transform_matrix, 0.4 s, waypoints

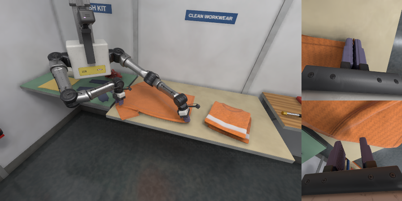R 362 139 867, 0 0 -100, 92 40 0, 32. L 719 549 840, 34 30 -89, 67 -74 0, 3. Base. Camera 1318 -72 1555, -73 38 -57, 43 90 5
right matrix: -0.402 0.916 -0.001 0.362 0.916 0.402 -0.002 0.139 -0.001 -0.001 -1.000 0.867; gripper: 0.032
left matrix: 0.660 0.672 0.336 0.719 0.600 -0.741 0.301 0.549 0.451 0.003 -0.892 0.840; gripper: 0.003
base: 0.000 0.000 0.000

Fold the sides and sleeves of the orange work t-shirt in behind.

right matrix: -0.100 0.995 -0.002 0.392 0.995 0.100 -0.001 0.139 -0.001 -0.002 -1.000 0.866
left matrix: 0.659 0.673 0.336 0.719 0.602 -0.740 0.301 0.548 0.451 0.004 -0.892 0.840; gripper: 0.000
